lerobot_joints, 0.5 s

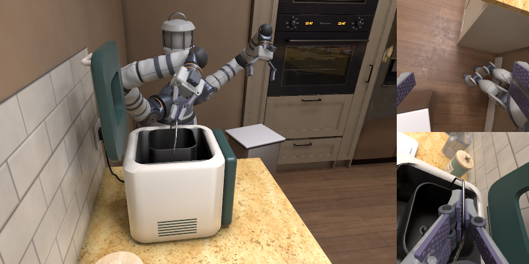R joints 167 46 52 91 -112 -110 41, 413 -472 310, 30 -81 -50, -57 -58 59, 2. L joints -19 117 -101 93 134 105 11, 316 271 254, 19 -39 -90, -56 -80 23, 120. Torso joints 426. Camera 857 -973 578, -54 73 -42, 80 60 1
{"right_j1.pos": 167.5, "right_j2.pos": 46.4, "right_j3.pos": 52.2, "right_j4.pos": 91.0, "right_j5.pos": -111.9, "right_j6.pos": -109.9, "right_j7.pos": 41.4, "right_grip.pos": 2, "left_j1.pos": -19.1, "left_j2.pos": 116.6, "left_j3.pos": -101.2, "left_j4.pos": 93.1, "left_j5.pos": 133.6, "left_j6.pos": 105.0, "left_j7.pos": 11.5, "left_grip.pos": 100, "t1.pos": 426.4}

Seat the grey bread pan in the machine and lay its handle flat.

{"right_j1.pos": 166.6, "right_j2.pos": 47.3, "right_j3.pos": 51.3, "right_j4.pos": 94.4, "right_j5.pos": -112.3, "right_j6.pos": -109.9, "right_j7.pos": 45.2, "right_grip.pos": 0, "left_j1.pos": -19.1, "left_j2.pos": 116.6, "left_j3.pos": -101.2, "left_j4.pos": 93.1, "left_j5.pos": 133.6, "left_j6.pos": 105.0, "left_j7.pos": 11.5, "left_grip.pos": 100, "t1.pos": 426.5}
